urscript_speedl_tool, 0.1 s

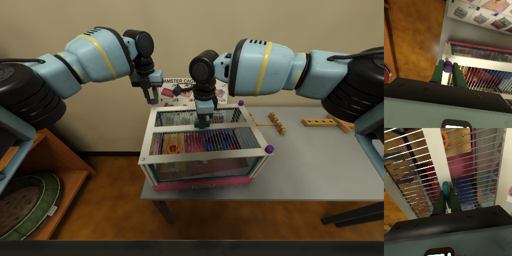R 37 335 356, 1 100 0, -8 0 100, 12. L -168 306 471, 0 100 0, 100 0 0, 22. Base. Head 0 45. Camera 1356, 0 71 71, 100 0 0

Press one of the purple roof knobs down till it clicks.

speedl(in_tool([0.000, 0.000, 0.000, 0.00, 0.00, 0.00]), a=5) # right
rq_move(255) # right
speedl(in_tool([0.005, -0.003, 0.037, 0.00, 0.00, 0.00]), a=5) # left
rq_move(255) # left
set_base([0.000, 0.000, 0.00])
set_head([0.00, 0.00])
